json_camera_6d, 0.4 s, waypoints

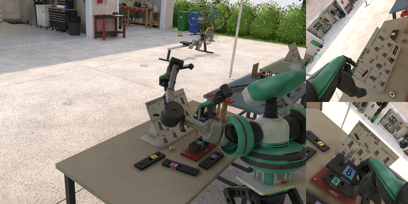R 304 101 1678, -6 94 34, -82 -23 52, 40, tips 15 18 124, 21 75 126, 4 70 125, -12 74 121, -28 75 109. L 90 -62 1649, -6 93 36, 34 36 -87, 52, tips 15 -1 125, 15 -92 125, 6 -44 74, -10 -40 66, -22 -39 60. Base. Camera 907, 5 -93 -37
{"right": {"position": [0.304, 0.101, 1.678], "rotation": [-0.567, 0.248, -0.786, -0.822, -0.234, 0.519], "gripper": 0.040, "thumb": [0.015, 0.018, 0.124], "index": [0.021, 0.075, 0.126], "middle": [0.004, 0.070, 0.125], "ring": [-0.012, 0.074, 0.121], "little": [-0.028, 0.075, 0.109]}, "left": {"position": [0.090, -0.062, 1.649], "rotation": [0.937, -0.073, 0.341, 0.344, 0.360, -0.867], "gripper": 0.052, "thumb": [0.015, -0.001, 0.125], "index": [0.015, -0.092, 0.125], "middle": [0.006, -0.044, 0.074], "ring": [-0.010, -0.040, 0.066], "little": [-0.022, -0.039, 0.060]}, "base": [0.000, 0.000, 0.000]}

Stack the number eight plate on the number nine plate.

{"right": {"position": [0.299, 0.189, 1.713], "rotation": [-0.562, 0.246, -0.789, -0.823, -0.254, 0.507], "gripper": 0.022, "thumb": [0.015, 0.039, 0.120], "index": [0.021, 0.062, 0.123], "middle": [0.005, 0.066, 0.124], "ring": [-0.012, 0.070, 0.120], "little": [-0.027, 0.072, 0.109]}, "left": {"position": [0.090, -0.062, 1.648], "rotation": [0.938, -0.070, 0.341, 0.342, 0.361, -0.868], "gripper": 0.052, "thumb": [0.015, 0.000, 0.124], "index": [0.015, -0.092, 0.125], "middle": [0.006, -0.044, 0.074], "ring": [-0.010, -0.040, 0.066], "little": [-0.021, -0.039, 0.060]}, "base": [0.000, 0.001, 0.000]}
